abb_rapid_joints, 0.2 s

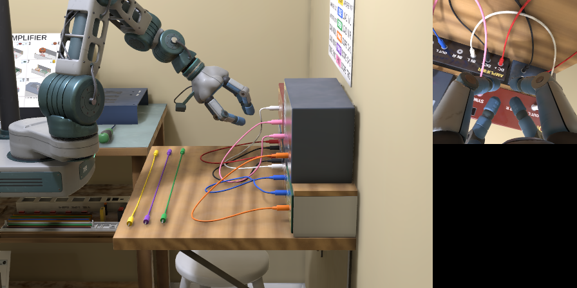R joints 44 -104 15 121 41 14 -22, 566 127 138, 72 -2 -69, 34 88 33, 29, tips 0 -24 158, 24 0 158, 0 25 157, -24 0 158. Torso joints 549. Base. Camera 567 -1697 604, -4 96 -29, 100 3 -2
MoveAbsJ [44.0,-104.3,14.5,121.4,41.0,13.6,-22.4], vmax, fine, tool0;
g_MoveTo 29.4;
Set_thumb [0.0,-23.8,157.7];
Set_index [24.1,0.0,157.5];
Set_middle [0.0,24.7,157.4];
Set_ring [-23.9,0.0,157.8];
Set_torso [549.3];
Set_base [0.0,0.0,0.0];

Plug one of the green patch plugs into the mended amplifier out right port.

MoveAbsJ [47.5,-103.0,4.3,121.8,29.1,20.4,-27.3], vmax, fine, tool0;
g_MoveTo 29.1;
Set_thumb [0.0,-24.0,157.9];
Set_index [24.6,0.0,157.6];
Set_middle [0.0,24.2,157.3];
Set_ring [-24.4,0.0,157.6];
